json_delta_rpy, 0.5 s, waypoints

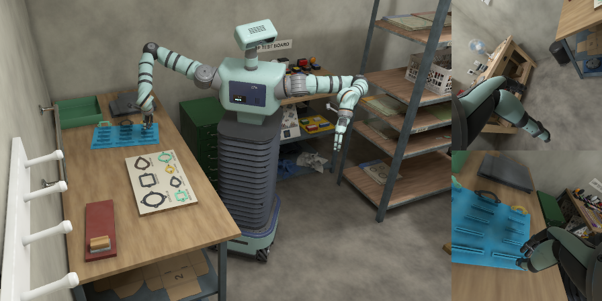R 243 -509 102, 21 -17 -96, -98 0 -21, 12, tips 12 28 105, 17 52 105, 3 52 105. L 322 458 224, 0 0 -100, -100 0 0, 81, tips 13 10 103, 18 -89 104, 3 -89 105. Base. Camera 1857 388 1126, -81 -23 -54, -28 96 1

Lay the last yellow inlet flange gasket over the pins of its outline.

{"right": {"position": {"x": -156.1, "y": -77.2, "z": -18.8}, "rotation": {"roll": 9.5, "pitch": 18.3, "yaw": 26.9}, "grip": 0.15, "thumb": {"thumb_x": 0.1, "thumb_y": -0.1, "thumb_z": 0.0}, "index": {"index_x": 0.0, "index_y": 0.1, "index_z": 0.0}, "middle": {"middle_x": 0.0, "middle_y": 0.2, "middle_z": -0.1}}, "base": {"forward": -0.1, "left": -0.1, "turn_left": 0.0}}
